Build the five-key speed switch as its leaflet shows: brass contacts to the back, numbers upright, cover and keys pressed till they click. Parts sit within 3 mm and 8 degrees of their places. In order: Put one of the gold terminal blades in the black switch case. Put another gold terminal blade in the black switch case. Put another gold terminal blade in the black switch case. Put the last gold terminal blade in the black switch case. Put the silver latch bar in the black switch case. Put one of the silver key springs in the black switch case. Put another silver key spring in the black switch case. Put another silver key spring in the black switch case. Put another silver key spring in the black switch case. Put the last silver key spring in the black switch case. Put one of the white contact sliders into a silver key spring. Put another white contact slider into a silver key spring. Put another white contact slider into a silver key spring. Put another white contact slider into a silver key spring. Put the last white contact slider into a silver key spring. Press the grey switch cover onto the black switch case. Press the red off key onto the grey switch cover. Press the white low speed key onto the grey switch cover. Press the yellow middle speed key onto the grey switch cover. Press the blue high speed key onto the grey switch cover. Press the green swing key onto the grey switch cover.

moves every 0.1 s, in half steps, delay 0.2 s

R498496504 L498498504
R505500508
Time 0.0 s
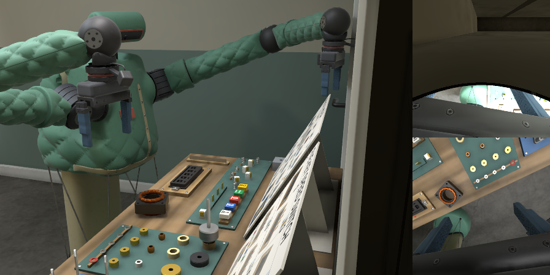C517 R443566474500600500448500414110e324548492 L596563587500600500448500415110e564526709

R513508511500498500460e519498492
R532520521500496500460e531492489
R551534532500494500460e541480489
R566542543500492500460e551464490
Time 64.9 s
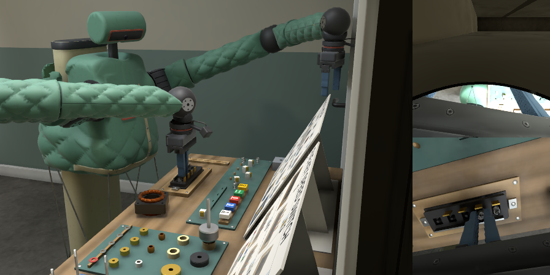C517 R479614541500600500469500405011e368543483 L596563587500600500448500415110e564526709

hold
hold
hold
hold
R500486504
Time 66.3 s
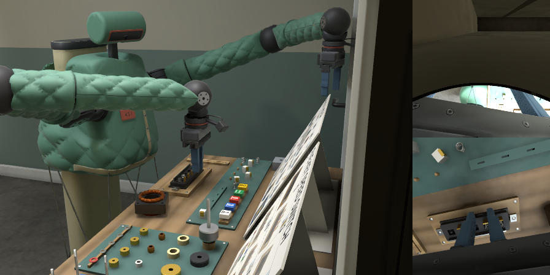C517 R492610538500600500469500405021e380537484 L596563587500600500448500415110e564526709

R577502486
R563508489
R538518493
R518518497
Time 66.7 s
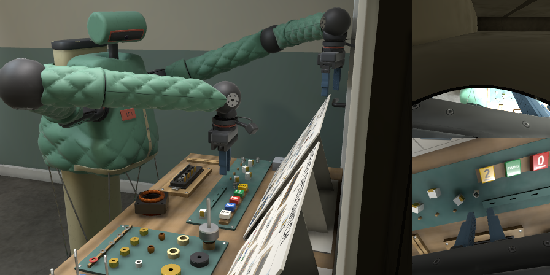C517 R511610533499600501469500405021e395535486 L596563587500600500448500415110e564526709

hold
hold
hold
hold
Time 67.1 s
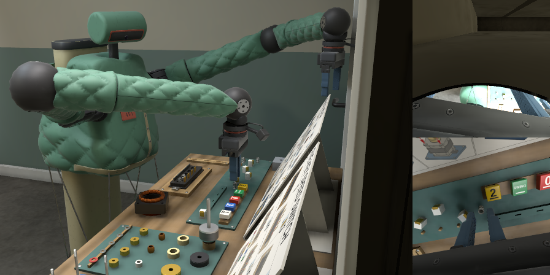C517 R517614532500600500469500405021e400537487 L596563587500600500448500415110e564526709

R500506502
R500514502
R498520502
R498518502
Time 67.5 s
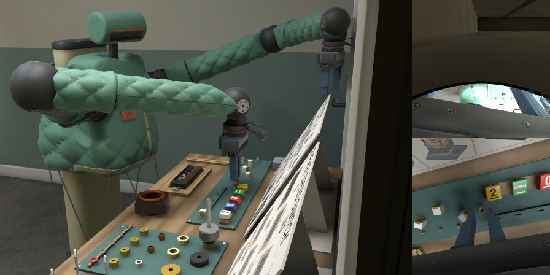C517 R517614532500600500469500405021e401537487 L596563587500600500448500414110e564526709

R498512502
hold
hold
R498498504500500500488
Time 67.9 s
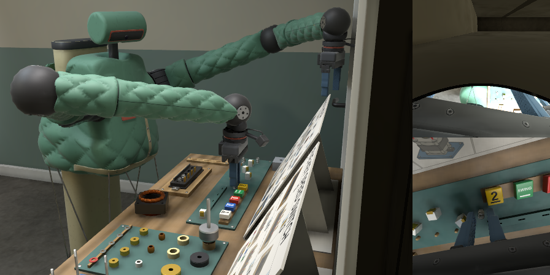C517 R517618532500600500469500405021e401539486 L596563587500600500448500415110e564526709

hold
R500496502
R500496502e516498505
hold
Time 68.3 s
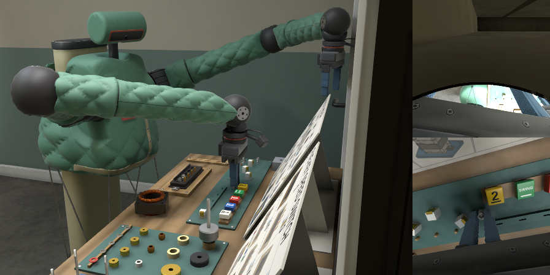C517 R517619532500600500469500405011e401539486 L596563587500600500448500415110e564526709

R498496502498500500497
hold
hold
hold
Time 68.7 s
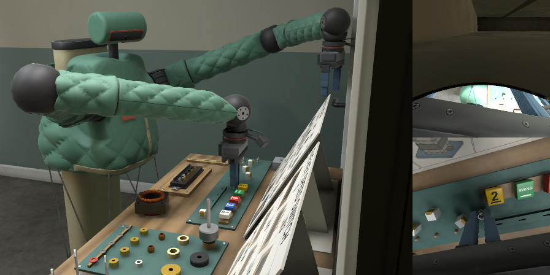C517 R517619532500600500469500405011e401538486 L596563587500600500448500415110e564526709

R500484504
R498468504
R494450504
R487444507
R467454517e486488501
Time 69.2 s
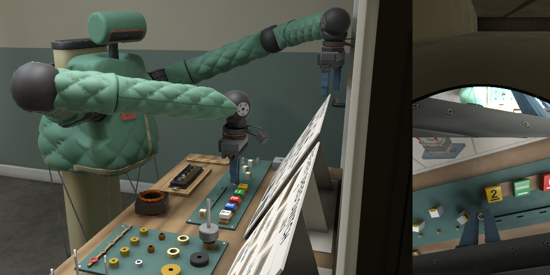C517 R517615532500600500469500405011e401537487 L596563587500600500448500415110e564526709

R444470527e470492496
R421482537e453500492
R407492542e445508490
R397496546e439512491
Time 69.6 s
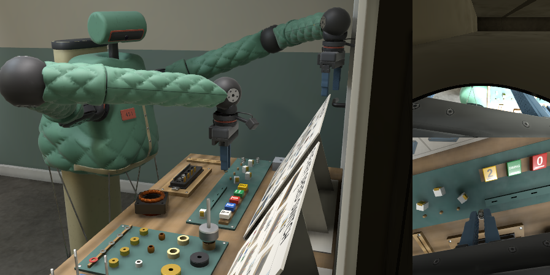C517 R508607536500600500469500405011e394534486 L596563587500600500448500415110e564526709

R399500546e441516491
R415508539e453518492
R436518531e469518492
R463526519e490516495
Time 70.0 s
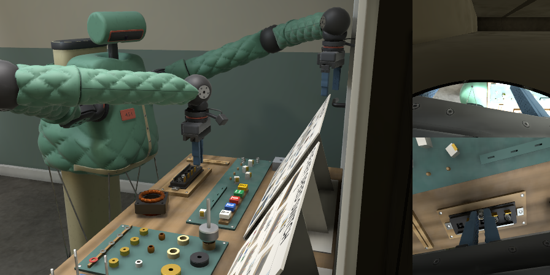C517 R488607545501600499469500405011e380536485 L596563587500600500448500415110e564526709

R485526509
R496516504
hold
hold
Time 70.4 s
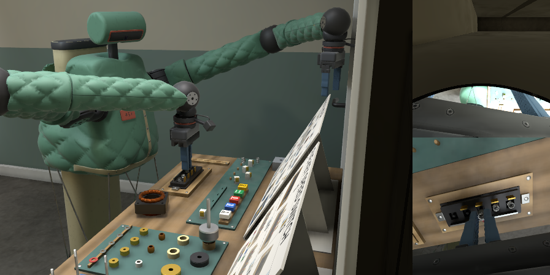C517 R481612548500600500469500405011e374539484 L596563587500600500448500414110e564526709

hold
R500498502
R500502502
R500506502
